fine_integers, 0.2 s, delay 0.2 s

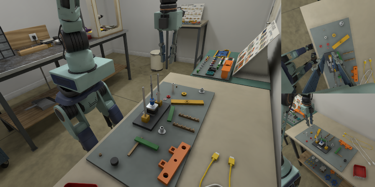R 447 140 231, 0 -1 -100, 100 -1 0, 28. Base. Camera 714 -480 475, -48 70 -53, 85 53 -7
44708,14007,23101,22312,21991,-57,2798,0,0,0

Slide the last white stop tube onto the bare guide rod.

45130,20685,16516,22342,22016,14,2798,-13,-7,-1
